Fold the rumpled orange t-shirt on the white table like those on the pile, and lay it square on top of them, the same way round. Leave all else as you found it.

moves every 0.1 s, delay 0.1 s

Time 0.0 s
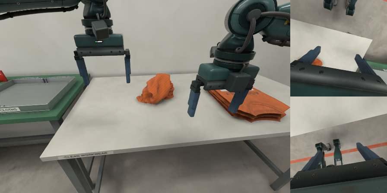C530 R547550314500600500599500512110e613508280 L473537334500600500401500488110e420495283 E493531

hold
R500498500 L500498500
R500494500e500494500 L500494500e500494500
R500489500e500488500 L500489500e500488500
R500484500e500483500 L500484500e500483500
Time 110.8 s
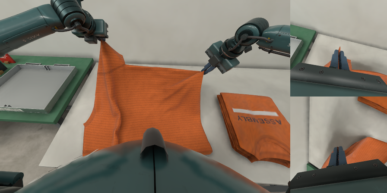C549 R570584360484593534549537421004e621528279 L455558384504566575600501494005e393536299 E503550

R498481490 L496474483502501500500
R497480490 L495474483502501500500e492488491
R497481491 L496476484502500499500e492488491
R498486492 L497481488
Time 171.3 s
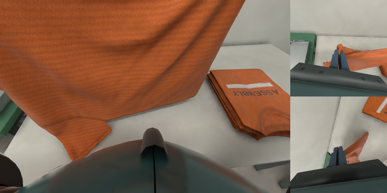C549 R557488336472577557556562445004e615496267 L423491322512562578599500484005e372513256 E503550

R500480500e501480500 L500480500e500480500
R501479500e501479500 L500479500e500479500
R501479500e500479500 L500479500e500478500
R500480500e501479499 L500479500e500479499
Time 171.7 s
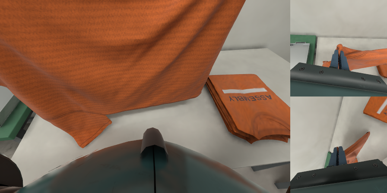C549 R557488336472577557556562445004e615496267 L423491322512562577599500484005e372513256 E503550

R500479500e500479500 L500478500e500478500
R500478500e500479500 L500479499e500479500
R500478500e500479500 L500479499e500479500
R500480500e501479500 L500480500e500479500
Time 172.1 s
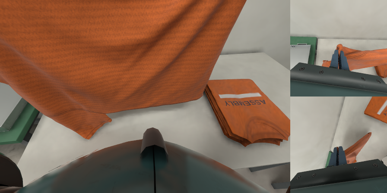C549 R557488336472577557556562445004e615495267 L423491322512562578599500484005e372512256 E503550

R500479500e501478500 L500479500e500478500
R500479500e501479499 L500479500e500479499
R500481500e501480499 L500482500e499481499
R500488500e503485499 L500488500e499486499
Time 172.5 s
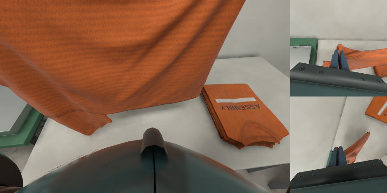C549 R557488336472577557556562445004e615496267 L423492322512562578599500484005e372513256 E503550

R500494500 L499493500
hold
hold
hold
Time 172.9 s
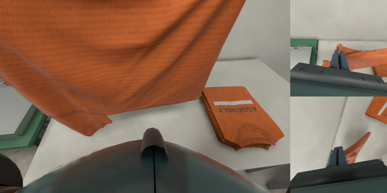C549 R557490336472577557556562445004e616497267 L422493322512562578599500484005e371514256 E503550

hold
hold
E503497
E519479
E545450
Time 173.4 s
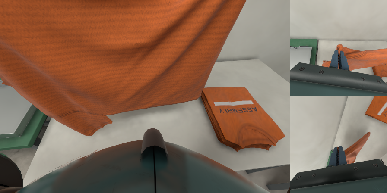C549 R558490336472577558555562444004e616497266 L423493323513562577599500484005e371514256 E503550

E571420
E585405
E580410
E556438
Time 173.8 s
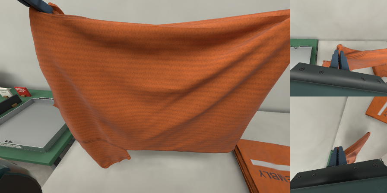C534 R580495317486577562541562433004e621502235 L446498335531562572592500461005e381520283 E517534

hold
hold
hold
hold
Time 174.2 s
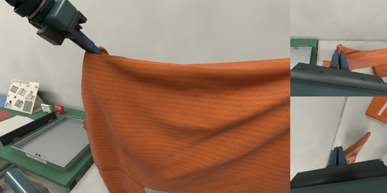C522 R596500298498577564527562426004e620507211 L468503342544562565583500444005e393525303 E528522

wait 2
R500495500502500500500 L500501500500497500500
R500489500503500500500 L500502500499494500500
R500483500504500500500 L500502499499491500500
R500480500504500500500 L499502499500489500500
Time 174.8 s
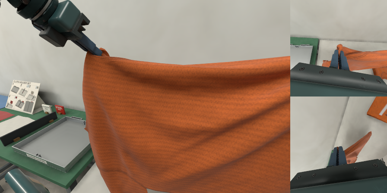C521 R596497298498575566527564428004e620507211 L468504342540562567586500449005e394524304 E528522

R500478500505501500500 L499503500500488501500
R500477500505501500500 L499503500499488501500
R500478500505500500500 L499503499499488500500
R500479500505500500500 L499504499499488500500
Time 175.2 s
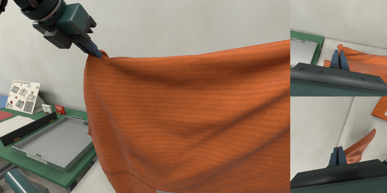C521 R596488298499571571527568432004e618504211 L468505342527563572594500465005e396520304 E528522

R499478500506500500500 L499504500499488500500
R499478500505500500500 L500503500499489501500
R500483501504500500500 L499502499499491501500
R500488501503500500500 L500502499500494500500
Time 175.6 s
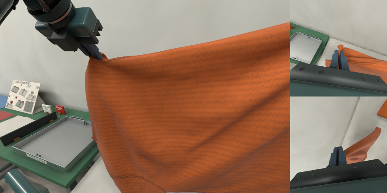C521 R595479298499566575527573437004e616501212 L468506342515564575598500481005e399516305 E528522

L500501500500497500500
hold
hold
hold
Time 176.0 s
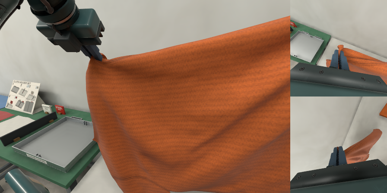C521 R595477298499564577527574439004e616500213 L468507342512564576599500485005e400515306 E528522

hold
hold
hold
hold
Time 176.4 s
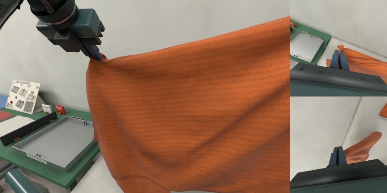C521 R595477298499564577527574439004e616500213 L468507342512564576599500485005e400515306 E528522

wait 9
B496499500
B487498500
B476496500
B465494500
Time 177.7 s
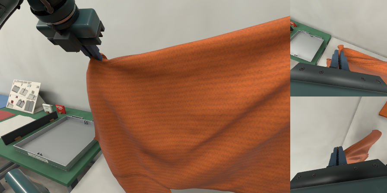C522 R595477298499564576527574438004e616500213 L468507342512565575599500485005e400515306 E528522

B455492500
B447491499
B441490499
B436489500
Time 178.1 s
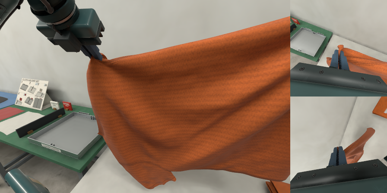C522 R595477298499564577527574438004e616500212 L468507342512565575599500485005e400515305 E528522

B434488500
R500499499 B433488500
B434488499
B436489499
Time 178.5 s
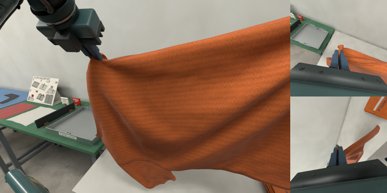C521 R595477298499564577527574439004e616500213 L468507342512564576599500485005e400515306 E528522

B440490500
B447491500
B455492500
B464494499
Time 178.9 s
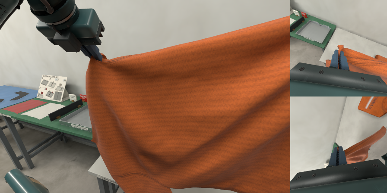C521 R595477298499564577527574439004e617500215 L468507342512564576599500485005e401515308 E528522

B474495500
L500501502 B485497500
hold
hold
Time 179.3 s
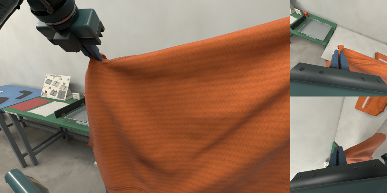C521 R595477298499564577527574439004e616500213 L467507342512564576599500485005e400515306 E528522

hold
hold
hold
hold
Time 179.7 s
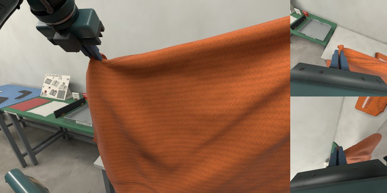C522 R595477298499564577527574439004e616500212 L467507342512565576599500485005e400515306 E528522

hold
hold
hold
hold
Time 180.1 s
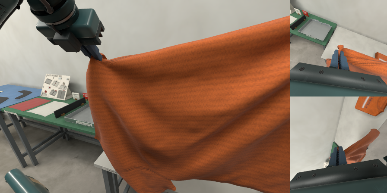C521 R595477298499564577527574439004e616500213 L467507342512564576599500485005e400515306 E528522

R500500500
hold
hold
hold
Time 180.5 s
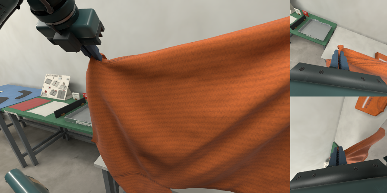C521 R595477298499564577527574439004e616500212 L467507342512564576599500485005e400515306 E528522

hold
hold
hold
hold
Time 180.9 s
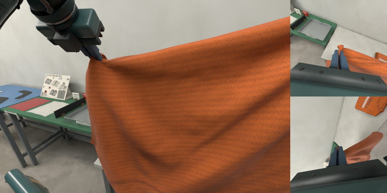C521 R595477298499564577527574439004e616500213 L467507342512564576599500485005e400515306 E528522

hold
hold
hold
hold
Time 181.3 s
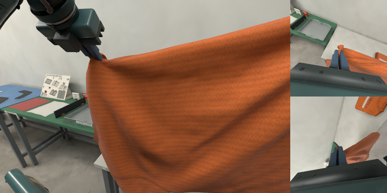C521 R595477298499564577527574439004e616500213 L467507342512564576599500485005e400515306 E528522

hold
hold
hold
hold
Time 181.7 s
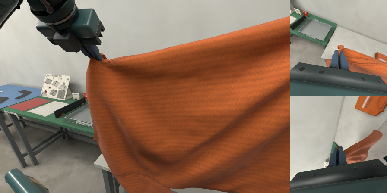C521 R595477298499564577527574439004e616500213 L467507342512564576599500485005e400515306 E528522

hold
hold
hold
hold
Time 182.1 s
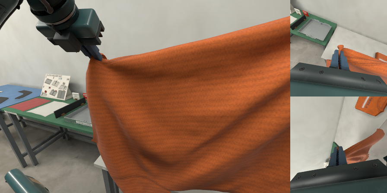C521 R595477298499564577527574439004e616500213 L467507342512564576599500485005e400515306 E528522

hold
hold
hold
hold
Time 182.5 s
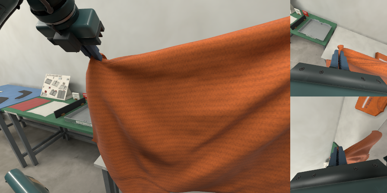C521 R595477298499564577527574439004e616500213 L467507342512564576599500485005e400515306 E528522

hold
hold
hold
hold
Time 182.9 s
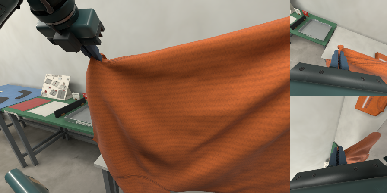C521 R595477298499564577527574439004e616500213 L467507342512564576599500485005e400515306 E528522

hold
hold
hold
hold
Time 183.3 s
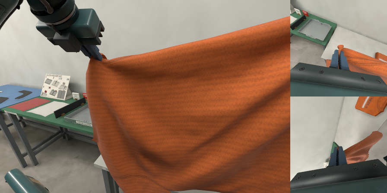C521 R595477298499564577527574439004e616500213 L467507342512564576599500485005e400515306 E528522

hold
hold
hold
R500510501499500500500 L499506501499500500500
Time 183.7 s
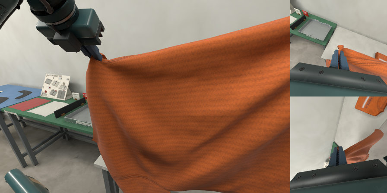C521 R595477298499564577527574439004e616500213 L467507342512564576599500485005e400515306 E528522

R499521501 L499512502497499500500
R499532503498500499500 L499519503495498501500
R499539503497500498500 L498523504494498501500
R499543503497500498500 L497526504494498501500
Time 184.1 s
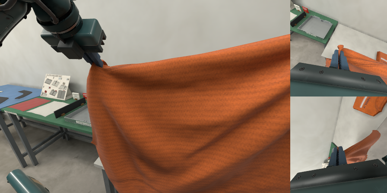C521 R595487299500566575528572437004e618504211 L467513343510568572599500486005e400517306 E528522

R499544503497501499500 L497526504494498500500
R499543503496501499500e508514492 L498527503494498500500
R499543502496500499500 L498527503494499501500
R498543502497500499500 L498528503494499501500
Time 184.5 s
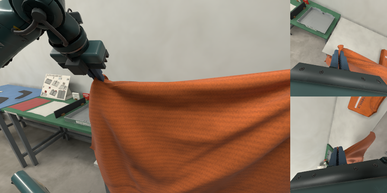C521 R595506301502570572529568433004e623511208 L466524344508574566599500489005e398522307 E528522

R499544502497500499500 L498528503494498500500
R499544503497500499500 L497529503494498500500
R498543503496500499500 L497530503494498501500
R498542502496501499500e504510498 L498530503494498501500
